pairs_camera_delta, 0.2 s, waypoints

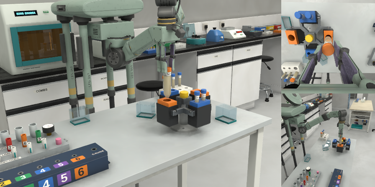R 95 -96 1138, 4 95 30, -81 20 -55, 30. Base. Camera 1302, -4 -96 -29

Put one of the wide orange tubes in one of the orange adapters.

position x=+0 y=+23 z=+7 grip=-11 | base forward=+0 left=+0 turn_left=+0.0
